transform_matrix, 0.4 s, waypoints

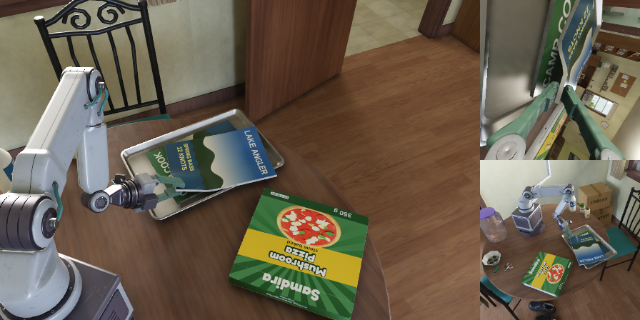R 388 -33 47, 74 -47 -48, 40 -26 88, 6. Camera -158 -398 862, 63 23 -75, 34 -94 0
matrix: 0.538 0.403 0.741 0.388 0.843 -0.259 -0.471 -0.033 0.002 0.878 -0.479 0.047; gripper: 0.006

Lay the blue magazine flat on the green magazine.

matrix: 0.347 0.461 0.817 0.388 0.938 -0.176 -0.299 -0.032 0.006 0.870 -0.494 0.047; gripper: 0.000
